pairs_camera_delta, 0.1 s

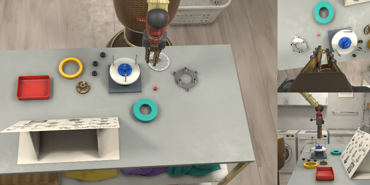R 54 -142 1594, -5 46 89, -100 -7 -2, 16. Base. Camera 1522, 5 -45 -89

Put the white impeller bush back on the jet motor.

position x=-24 y=-20 z=-41 rotation rx=+0.4 ry=-0.1 rz=+0.1 grip=-6 | base forward=+0 left=+0 turn_left=+0.0
